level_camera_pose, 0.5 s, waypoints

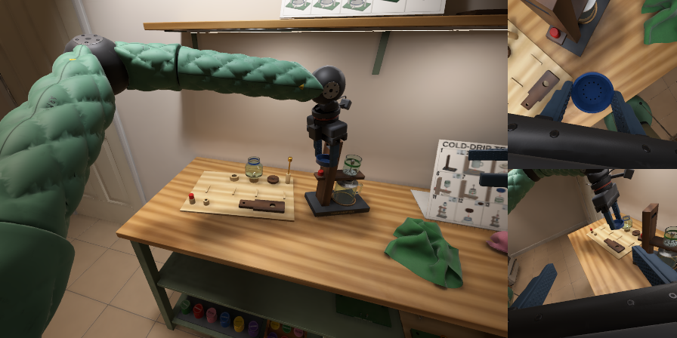R 406 201 339, -80 28 52, 56 7 82, 110. L 210 308 574, 18 98 8, 40 0 -92, 56. Camera 601, 0 52 86, 100 0 0
R602550335420528552556507582110 L552577394518598508540500408056

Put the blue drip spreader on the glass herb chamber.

L582579401519598505523500403046
